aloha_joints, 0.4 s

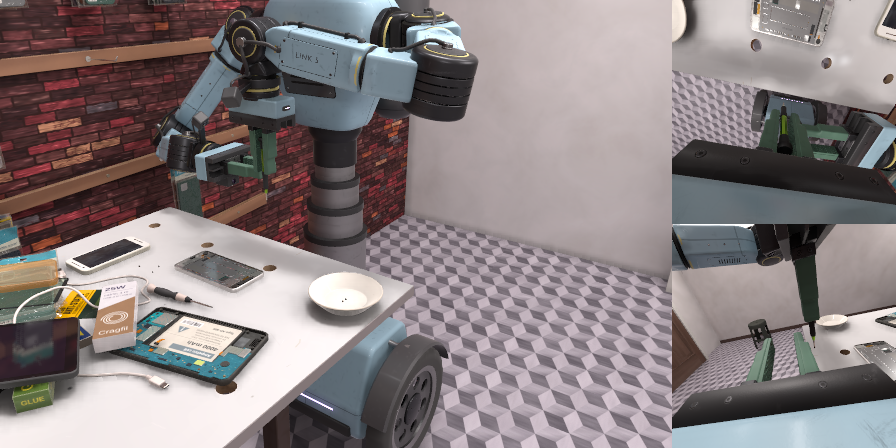R joints 26 30 -54 113 -66 36 -70, 325 70 118, -5 100 1, 100 5 -1, 28. L joints 83 35 -78 118 89 -100 -99, 367 114 145, -1 -1 -100, -2 -100 1, 14. Torso joints 193. Camera 1041 752 427, -75 -54 -39, -58 81 0
[1.445, 0.614, -1.358, 2.057, 1.554, -1.738, -1.729, 0.13, 0.458, 0.529, -0.935, 1.964, -1.159, 0.626, -1.218, 0.25, 0.193]

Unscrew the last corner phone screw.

[1.427, 0.605, -1.374, 1.709, 1.476, -1.699, -2.202, 0.00, 0.458, 0.529, -0.935, 1.964, -1.158, 0.627, -1.219, 0.25, 0.193]
